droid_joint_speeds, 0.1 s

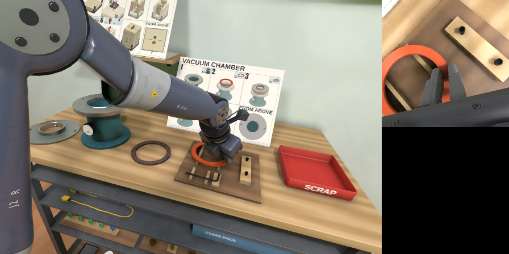R joints 46 28 86 0 35 -1, 444 -396 38, 36 -36 -86, -71 -71 1, 13. Torso joints 326. Base. Camera -45 -267 405, 88 -2 -48, 2 -100 8

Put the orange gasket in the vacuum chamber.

[-0.02, -0.20, -0.10, 0.04, 0.31, -0.09, 1.00, 0.000, 0.000, 0.000, 0.00]
